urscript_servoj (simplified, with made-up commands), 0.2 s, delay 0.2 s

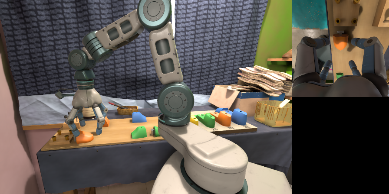R joints 31 -53 8 116 0 56 116, 506 37 68, 0 0 -100, -6 -100 0, 91, tips 0 -55 157, 55 0 158, 0 55 157, -55 0 158. Torso joints 446. Base. Camera 55 339 324, 51 -82 -25, -85 -53 1
servoj([0.5490, -0.9312, 0.1413, 2.0321, -0.0043, 0.9691, 2.0189])
rq_move(111)
set_thumb([0.000, -0.055, 0.157])
set_index([0.055, 0.000, 0.158])
set_middle([0.000, 0.055, 0.157])
set_ring([-0.055, 0.000, 0.158])
set_torso([0.446])
set_base([0.000, 0.000, 0.0000])

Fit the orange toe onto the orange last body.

servoj([0.5505, -0.9308, 0.1817, 2.0672, -0.0055, 0.8926, 2.0172])
rq_move(110)
set_thumb([0.000, -0.055, 0.158])
set_base([0.000, 0.000, -0.0002])
